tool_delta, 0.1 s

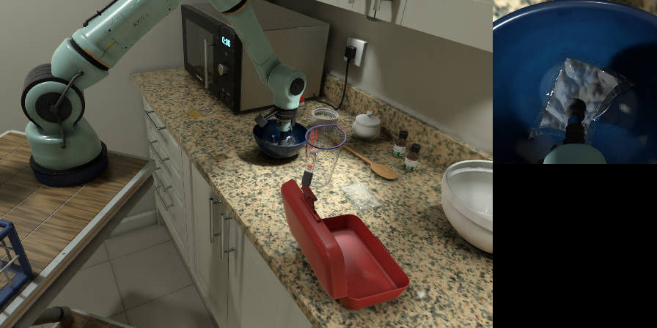R 128 567 969, 0 100 0, -78 0 62, 0. Camera 592, 2 55 83, 100 -4 0

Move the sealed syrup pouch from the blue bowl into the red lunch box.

R501500509500500500500
